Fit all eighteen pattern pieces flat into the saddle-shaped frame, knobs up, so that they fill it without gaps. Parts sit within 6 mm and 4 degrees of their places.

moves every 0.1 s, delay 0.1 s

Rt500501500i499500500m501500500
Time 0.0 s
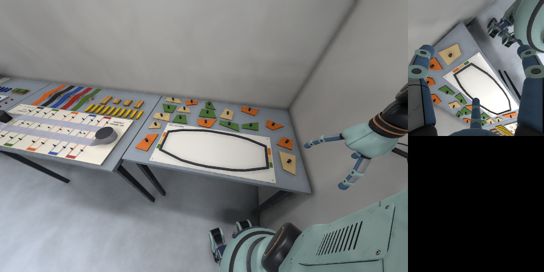C551 R603595300499600500403499477142t500418647i571541647m429541647e541506247 E487551

R500501502t500512500i490494500m510494500
R500502506500499500500
R499505513500497500500t500510499i491495499m509495499
R498508520500495500500t500507499i491495499m509495499
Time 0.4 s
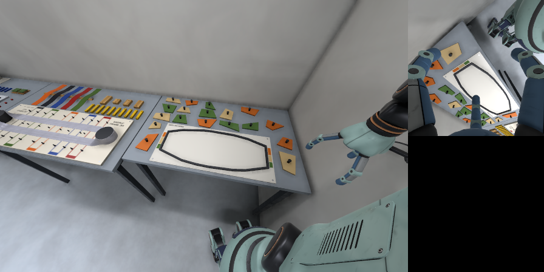C550 R603597303499600500403499475123t500430647i560535647m440535647e543506248 E487551

R497511528500494500500t500506500i490495500m510495500
R494515537501492500500t500505500i490494500m510494500
R491516542501491500500t500506500i489494500m511494500
R489516543501491500500t500507500i490494500m510494500
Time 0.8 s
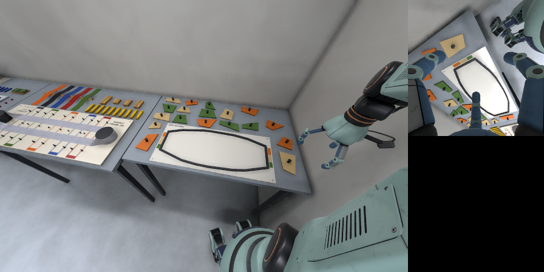C551 R601602316499600499406499466103t500437647i550529647m450529647e548506253 E487551

R486517544501491500500t500508500i490494500m510494500
R483517543501491500500t500508500i490494500m510494500
R480517543501491500500t500509500i490494500m510494500
R477517543501490500500t500509500i490494500m510494500
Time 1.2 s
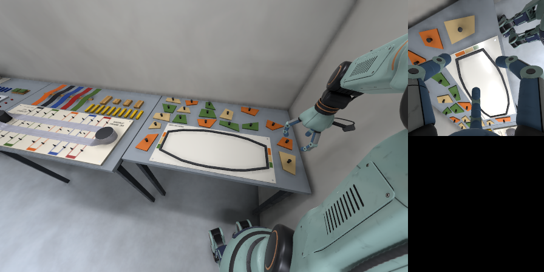C551 R593610337500600499412499452075t500448646i537521647m463521647e556510268 E487551

R478515538501491500500t500511500i490494500m510494500
R481512531501493500500t500512500i490494500m511494500
R486508521501496500500t500512500i490494500m510494500
R490505513501497500500t500512500i495497500m505497500
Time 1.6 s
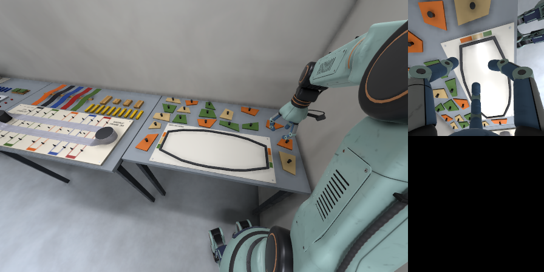C551 R585615350500600499418500443047t500462647i525514647m475514647e557513278 E487551

R494503506t500512500i495497500m504498500
R498501502t500506500i499499500
R500500501t500502499i493496498m507496498
Rt500504500i499500500m501499500
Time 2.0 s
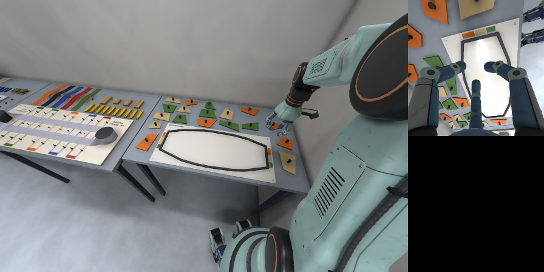C551 R584616352500600500419500441034t500472646i520512646m480512646e557514279 E487551

Rt500504499i496498498m504498498
R500502499t500508498i492496497m507496497
R501508499t500501500i499499500m501500500e500508500
R501515499t500503499i497498499m503498499e500517499
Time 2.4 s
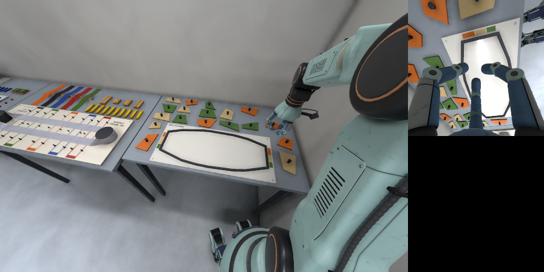C551 R584617352500600500419500441021t500478645i514509644m485509644e558514279 E487551

R500521499t500498501i506503502m494503502e500523500
R500524500t500499501e500523501
R500525501e500523502
R500521501e500521500
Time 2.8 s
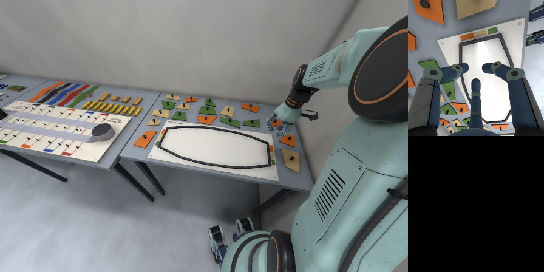C551 R584618351500600500419500442029t500477646i519511646m481511646e557515279 E487551

R500518500e499520500
R500520500e500520501
R500520500e500520501
R500520501e499520501
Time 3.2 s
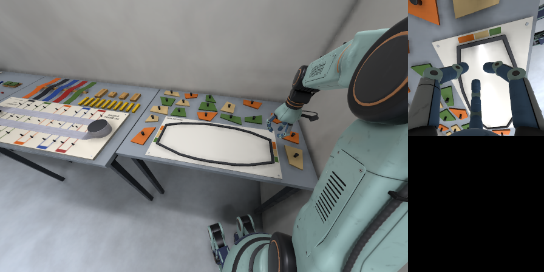C551 R584618351500600500419500442030t500476646i520511646m480512646e557515279 E487551

R499520500e499520501
R499519500e499520501
R500519500e499520500
R500516500e498520499
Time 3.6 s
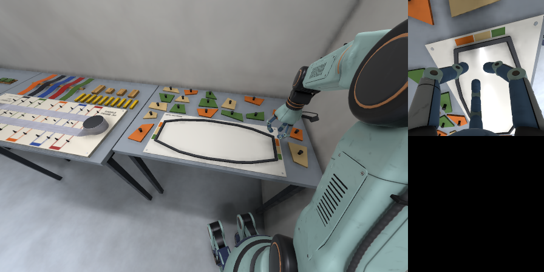C551 R584618350500600500419500442030t500476646i520511646m480512646e557515278 E487551

R500509500e498514498
R500502500
hold
hold
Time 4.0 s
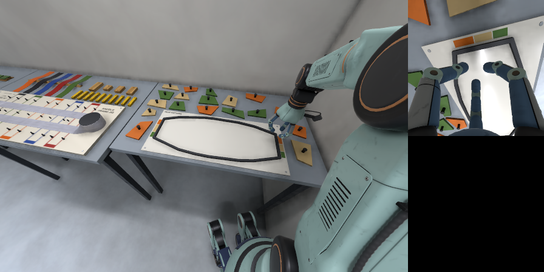C551 R585616349500600500419500442030t500476646i520511646m480512646e557514276 E487551

hold
hold
B501501498
B506505492
B514511482
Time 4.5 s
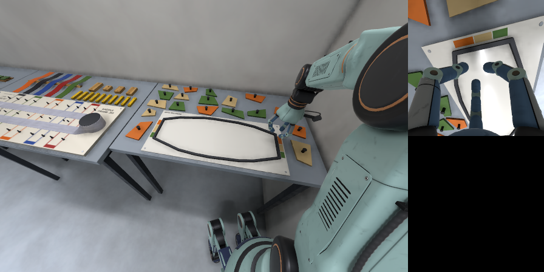C550 R584616349500600500419500442030t500476646i520511646m480512646e556514276 E487551

B522518472
B529523463
B535527456
B539530451
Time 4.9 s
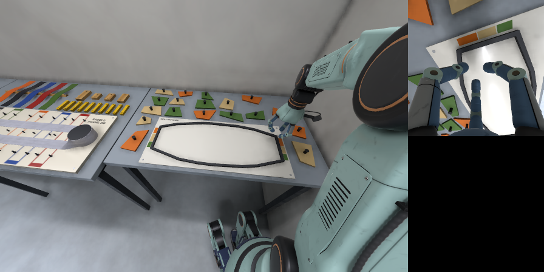C550 R584616349500600500419500442030t500476646i520511646m480512646e558514275 E487551

B542532448
B543533446
B542532447
B540530449
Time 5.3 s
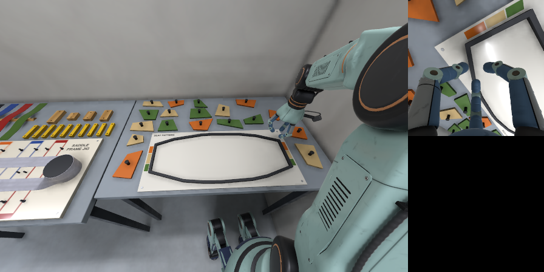C550 R585616349500600500419500442030t500476646i520511646m480512646e558514275 E487551

B536527454
B531524460
B525520468
B518514477
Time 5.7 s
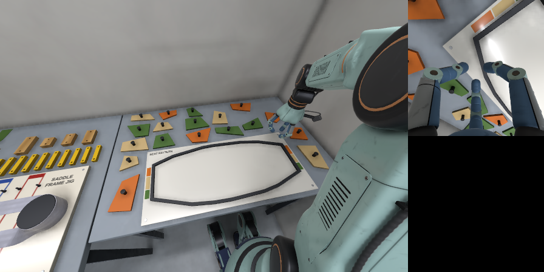C551 R585616349500600500419500442030t500476646i520511646m480512646e557514276 E487551

B510508486
hold
hold
hold
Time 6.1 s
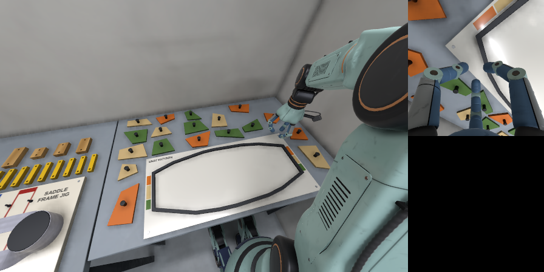C551 R585616349500600500419500442030t500476646i520511646m480512646e557514276 E487551

hold
hold
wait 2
E513495
E534488
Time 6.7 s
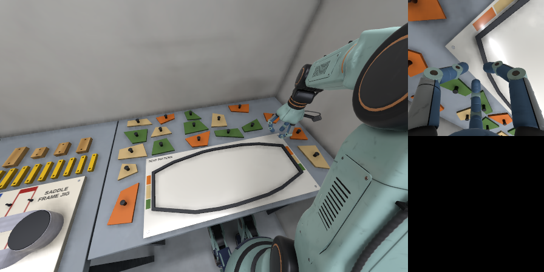C550 R585616349500600500419500442030t500476646i520511646m480512646e557514276 E487551

E553481
E552481
E535487
hold
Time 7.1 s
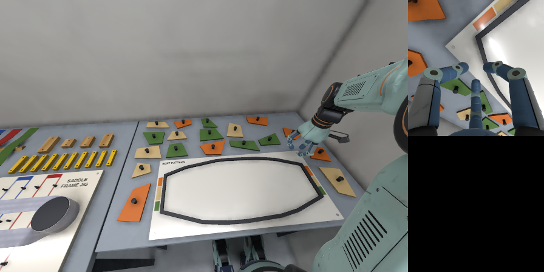C547 R604617332500600500410500456030t500476646i520511646m480512646e564516265 E497547

hold
hold
hold
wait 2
R499501505
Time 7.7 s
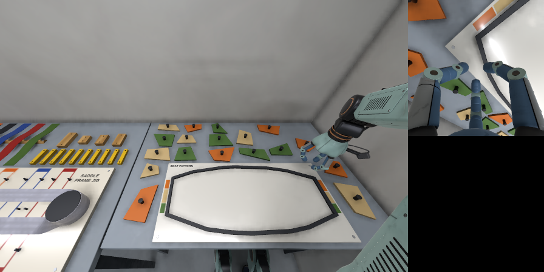C546 R610618325500600500408500462030t500476646i520511646m480512646e566516261 E500546

R498501512
R496503522501500500500
R495504532502500500500
R493505545502500499500
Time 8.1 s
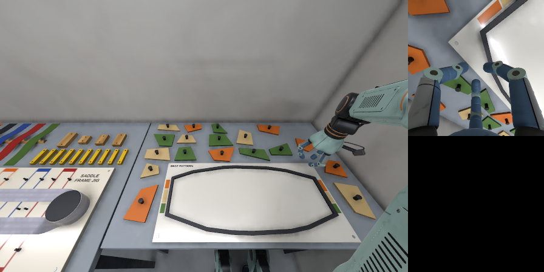C546 R609619330500600500408500462030t500476646i520511646m480512646e567518264 E500546

R491506555503500499500
R490508559
R490507559503500500500
R490506560504500500500
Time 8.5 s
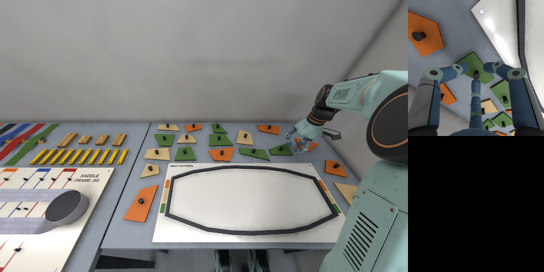C546 R605621352501600503408502462030t500476646i520511646m480512646e570527277 E500546

R490505560504500499500
R490503559503500499500
R491502556503500500500
R493503549503500500500
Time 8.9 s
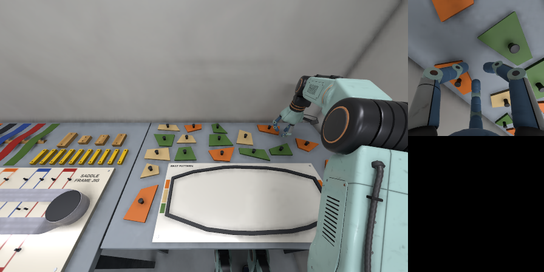C546 R601623378502600506408505462030t500476646i520511646m480512646e573543293 E500546

R494505539503500500500
R496507525
R497508516502500500500
R499505507
